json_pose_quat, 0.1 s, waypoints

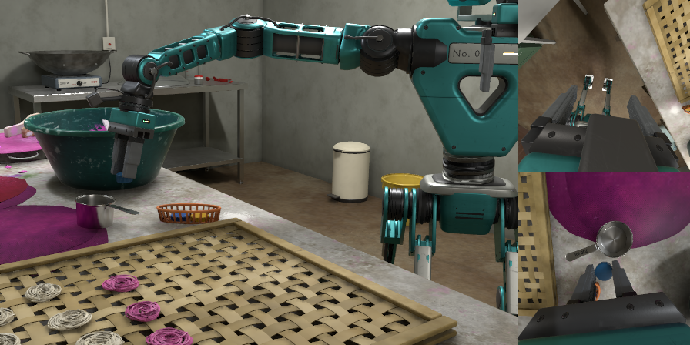R 322 -731 113, 21 -14 -97, -57 -82 -1, 32. L 452 -9 316, 0 0 -100, 0 -100 0, 94. Camera 1484 -244 405, -96 -17 -23, -18 98 1
{"right": {"position": [0.322, -0.731, 0.113], "rotation": [0.035, 0.946, -0.299, 0.122], "gripper": 0.032}, "left": {"position": [0.452, -0.009, 0.316], "rotation": [0.000, 1.000, 0.000, 0.000], "gripper": 0.094}}

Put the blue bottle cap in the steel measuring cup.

{"right": {"position": [0.343, -0.767, 0.110], "rotation": [0.042, 0.943, -0.306, 0.124], "gripper": 0.027}}
